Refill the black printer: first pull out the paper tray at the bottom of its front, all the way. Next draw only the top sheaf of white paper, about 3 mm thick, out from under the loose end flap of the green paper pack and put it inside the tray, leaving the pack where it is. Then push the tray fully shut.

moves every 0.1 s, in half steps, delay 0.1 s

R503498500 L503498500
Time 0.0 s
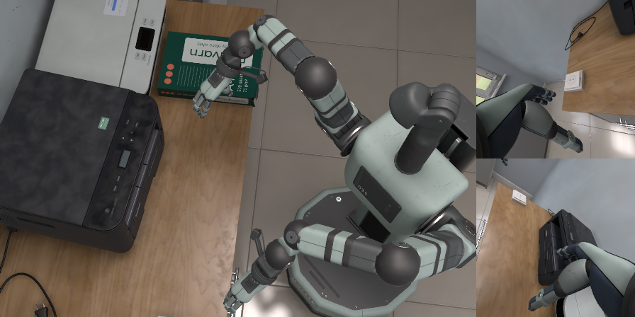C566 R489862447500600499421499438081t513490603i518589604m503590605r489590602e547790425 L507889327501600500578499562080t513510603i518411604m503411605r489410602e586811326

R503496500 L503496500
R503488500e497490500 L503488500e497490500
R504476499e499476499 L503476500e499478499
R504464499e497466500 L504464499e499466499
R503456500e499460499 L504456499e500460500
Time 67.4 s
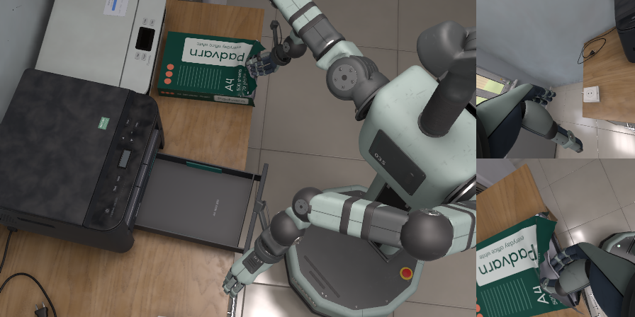C566 R515916512409541502540588526026t513520604i517560605m504558605r490558602e533809499 L507838327501600500578499562080t513510603i518411604m503411605r489410602e585760326

R499502493515532510500t500500501i500498501
R496502493513534513500t500509498i500494499m500498500r500498500
R497502494511536512500t499498501i500501501m500501501r500499500
R499500496511534512500i500499500m500501501r500501500
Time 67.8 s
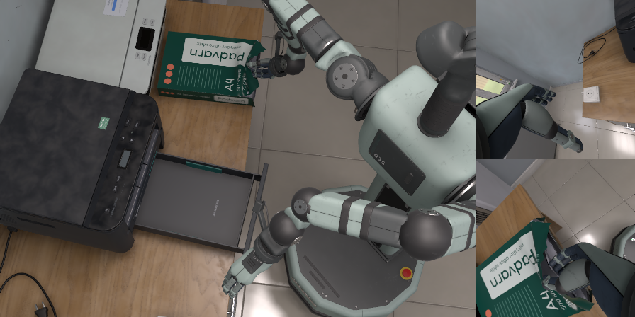C566 R514917511410533527540588526015t513528603i517556605m504555604r490555602e531812497 L506838327501600500578499562080t513510603i518411604m503411605r489410602e585760326

R499500496510530510500i500501500
R497500497506520509500m500501501r500503500
Rt500497500m500501501
R499498501501502501500t500497500
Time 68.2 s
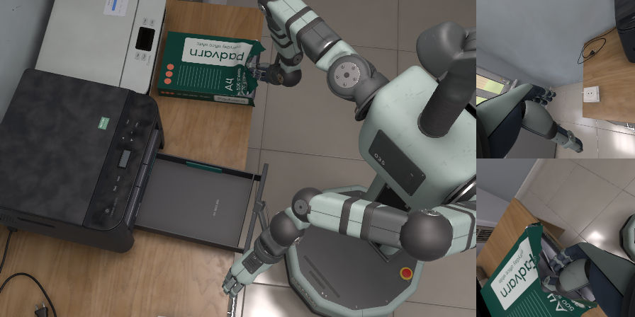C566 R514917511414526544539589524021t512523605i517556605m503557605r490557602e529814496 L506838327501600500578499562080t513510603i518411604m503411605r489410602e585760326

hold
hold
R500500503491504503500
R501500504479506504500
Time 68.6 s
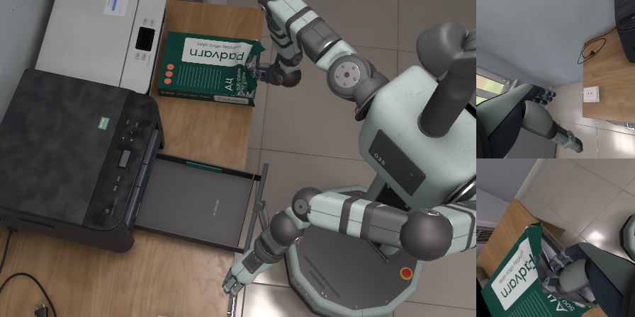C566 R514917511414527544540589523022t512522604i517557605m503557606r490557602e529814496 L507838327501600500578499562080t513510603i518411604m503411605r489410602e585760326

R501500507470508507500
R503500509466508508500t501499500
R503500509465508506500m500501500
R501498507465508506500
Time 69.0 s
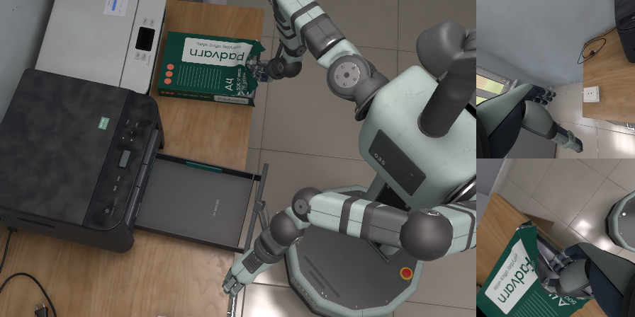C566 R515917512416533542537593501023t512521604i517557605m503556605r490558602e533810499 L507838327501600500578499562080t513510603i518411604m503411605r489410602e585760326

R501498507463508508500
R503500506463508508500e508490503
R501502507465502506500r499498500
R500504508467494507500t501501500r499497500
